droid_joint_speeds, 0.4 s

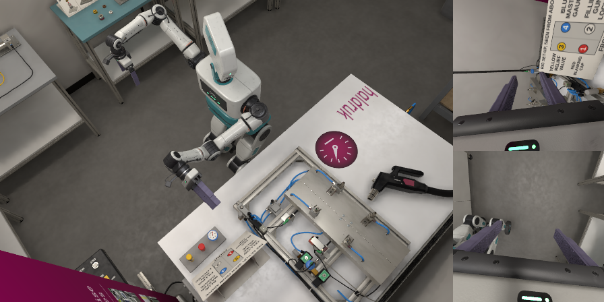R joints -6 124 20 93 -55 99 -166, 379 -442 263, 0 0 -100, 0 -100 0, 128. L joints 74 -8 9 69 87 100 -40, 536 467 376, -6 96 -29, 22 -27 -94, 54. Torso joints 315. Base. Camera 723 865 1740, -26 -36 -90, -74 67 -6

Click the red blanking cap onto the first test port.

[0.00, 0.00, 0.00, 0.00, 0.00, 0.00, 0.00, 0.00, 0.17, 0.06, 0.67, -0.22, 0.76, -0.03, 0.55, 0.58, 0.002, 0.000, 0.000, 0.000]
